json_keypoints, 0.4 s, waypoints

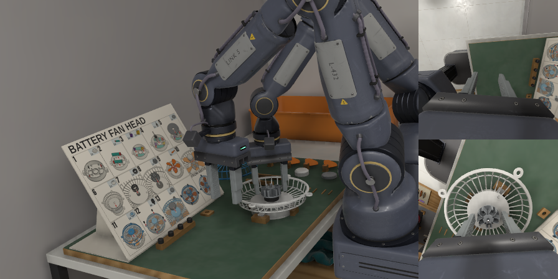R 396 -30 83, 0 0 -100, 80 60 0, 60. L 342 260 184, 0 0 -100, 99 -15 0, 47. Base. Camera -223 1109 590, 55 -79 -27, -83 -54 -11
{"right": {"points": [395.6, -29.2, 203.2, 364.0, -53.6, 83.2, 428.2, -5.4, 83.3]}, "left": {"points": [342.1, 260.2, 304.2, 375.5, 255.3, 184.3, 309.3, 265.4, 184.1]}, "base": [0.0, 0.0, 0.000]}

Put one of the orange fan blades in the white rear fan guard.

{"right": {"points": [395.8, -29.8, 210.7, 365.0, -53.7, 90.7, 427.5, -6.7, 90.8]}, "left": {"points": [342.0, 260.0, 304.3, 375.5, 255.3, 184.4, 309.2, 265.3, 184.2]}, "base": [0.0, -0.1, 0.000]}
